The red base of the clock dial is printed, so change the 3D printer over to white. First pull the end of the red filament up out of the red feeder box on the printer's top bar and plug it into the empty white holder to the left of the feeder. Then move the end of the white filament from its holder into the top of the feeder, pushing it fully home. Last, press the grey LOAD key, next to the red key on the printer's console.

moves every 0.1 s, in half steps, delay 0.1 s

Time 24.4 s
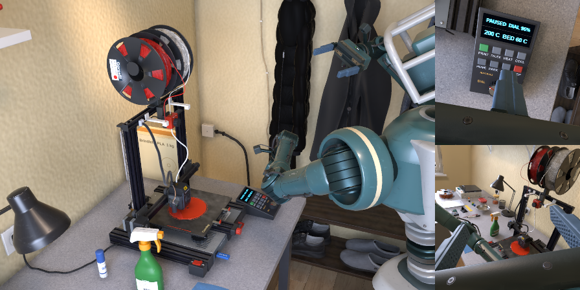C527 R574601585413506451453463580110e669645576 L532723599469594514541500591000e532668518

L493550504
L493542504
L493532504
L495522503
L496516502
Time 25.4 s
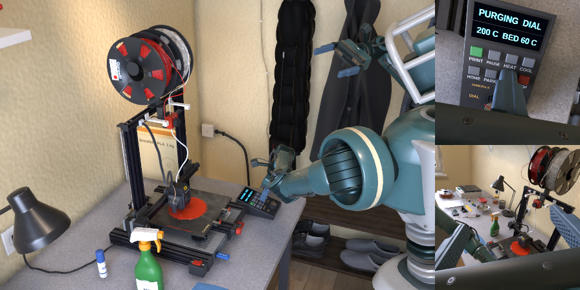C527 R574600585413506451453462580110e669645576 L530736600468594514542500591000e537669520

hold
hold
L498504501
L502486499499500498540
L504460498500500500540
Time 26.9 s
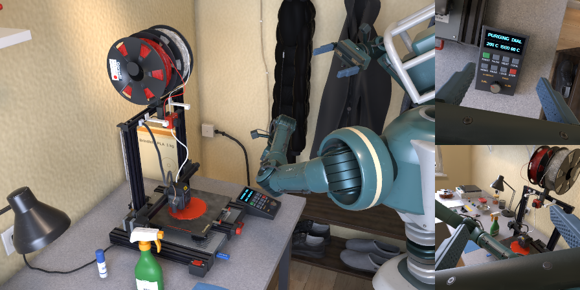C527 R574601585413506451453463580110e669645576 L530708601469594514542500591088e529664520

hold
hold
hold
hold
hold
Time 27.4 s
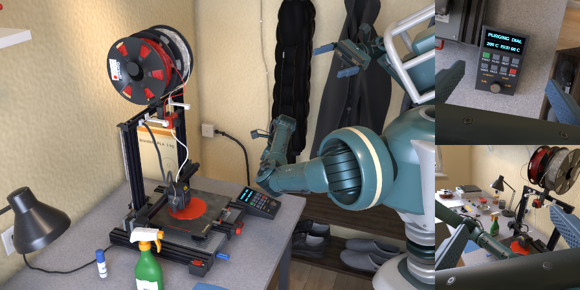C527 R574601585413506451453463580110e669645576 L530708600469594514542500591110e529664520

hold
hold
hold
hold
hold
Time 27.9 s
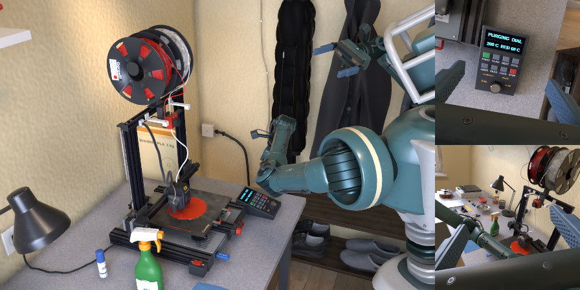C527 R574601585413506451453463580110e669645576 L530708600469594514542500591110e529664520

hold
hold
hold
hold
hold
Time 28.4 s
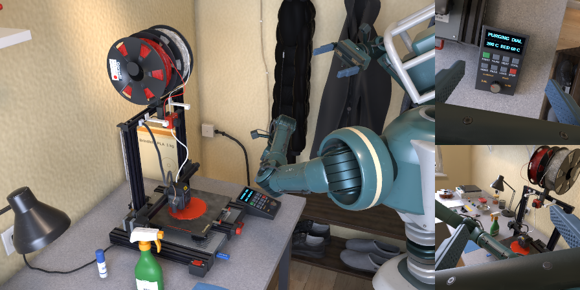C527 R574601585413506451453463580110e669645576 L530708600469594514542500591110e529664520

done
